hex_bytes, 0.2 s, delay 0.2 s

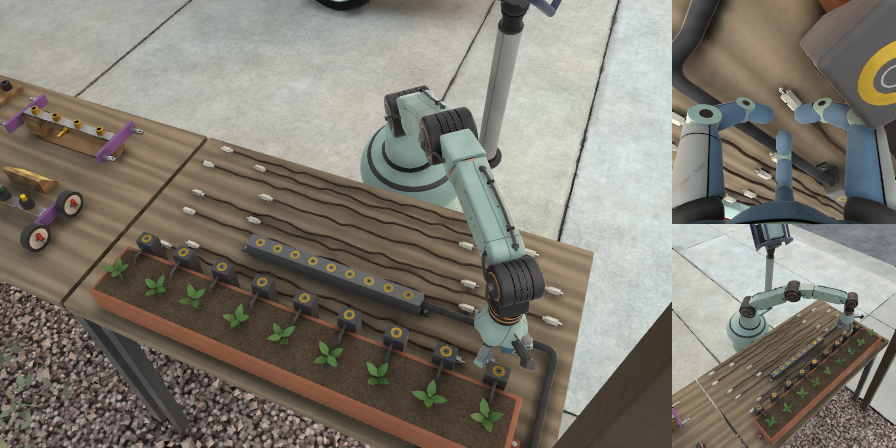R 281 1019 515, 5 100 2, -98 4 19, 26, tips 0 -21 133, 18 11 133, -18 11 133. Base. Camera 1908, -3 77 64, 100 3 0

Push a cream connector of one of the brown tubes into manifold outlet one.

80C80C8BC800800800D0B800800800800800800800800800800800800
